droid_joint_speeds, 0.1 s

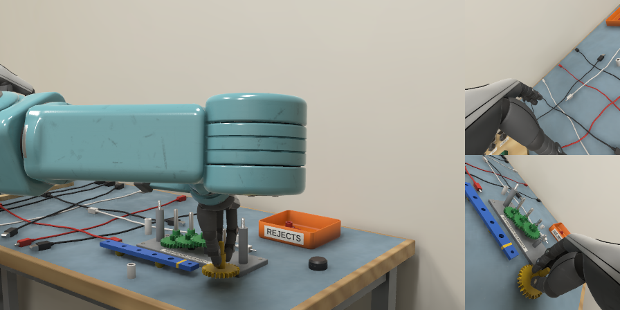R joints 120 78 -119 137 52 -51 54, 452 -258 49, 7 3 -100, 94 32 8, 5, tips 15 36 124, 24 55 125, 6 59 125. L joints 79 63 -33 129 72 -105 51, 459 292 206, 0 0 -100, -100 0 0, 96, tips 15 12 123, 21 -106 124, 4 -106 125. Torso joints 225. Base. Camera -269 -860 375, 77 61 -17, 62 -78 -1

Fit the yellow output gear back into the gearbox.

[0.24, -0.52, 0.39, -0.15, 0.37, -0.62, 0.64, 1.00, 0.000, 0.000, 0.000, 0.000, 0.000, 0.000, 0.000, 0.000, 0.000, 0.00, 0.00, 0.00, 0.00, 0.00, 0.00, 0.00, 0.00, 0.000, 0.000, 0.000, 0.000, 0.000, 0.000, 0.000, 0.000, 0.000, 0.000, 0.000, 0.000, 0.00]
